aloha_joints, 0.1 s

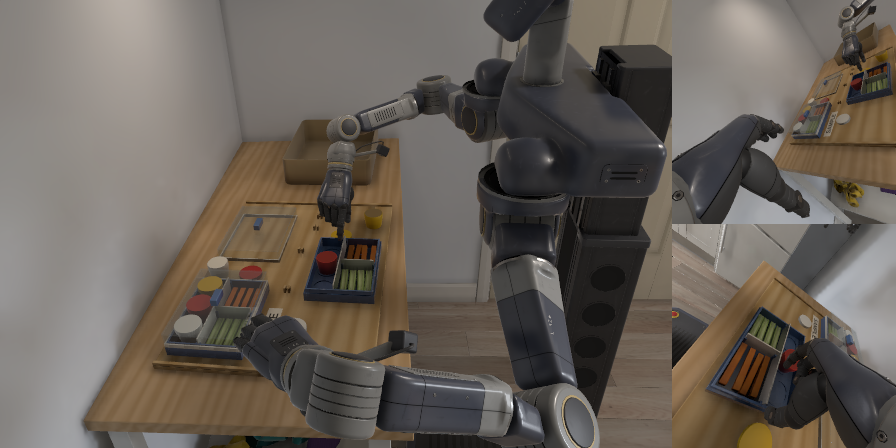R joints 64 81 -96 102 109 -63 -53, 411 -171 93, -1 -2 -100, 10 99 -2, 41, tips 15 8 125, 15 86 126, 6 43 73, -10 40 63, -22 40 56. L joints -91 -65 132 79 113 -98 -58, 403 437 249, 26 -31 -91, -59 70 -41, 96, tips 15 12 123, 21 -106 124, 4 -106 125, -13 -107 122, -28 -104 102. Torso joints 542. Base. Camera 230 926 788, 15 -84 -52, -99 -14 -6
[-1.585, -1.142, 2.307, 1.383, 1.968, -1.702, -1.012, 1.00, 0.015, 0.012, 0.123, 0.021, -0.106, 0.124, 0.004, -0.106, 0.125, -0.013, -0.107, 0.122, -0.028, -0.104, 0.102, 1.115, 1.419, -1.670, 1.776, 1.898, -1.092, -0.933, 0.43, 0.015, 0.008, 0.125, 0.015, 0.086, 0.126, 0.006, 0.043, 0.073, -0.010, 0.040, 0.063, -0.022, 0.040, 0.056, 0.542, 0.000, 0.000, 0.000]

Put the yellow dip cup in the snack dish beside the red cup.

[-1.585, -1.143, 2.307, 1.383, 1.968, -1.702, -1.011, 1.00, 0.015, 0.012, 0.123, 0.021, -0.106, 0.124, 0.004, -0.106, 0.125, -0.013, -0.107, 0.122, -0.028, -0.104, 0.102, 1.181, 1.405, -1.652, 1.730, 1.976, -1.240, -1.182, 0.43, 0.015, 0.008, 0.125, 0.015, 0.086, 0.125, 0.006, 0.044, 0.074, -0.010, 0.040, 0.064, -0.022, 0.040, 0.058, 0.542, 0.000, 0.000, 0.000]
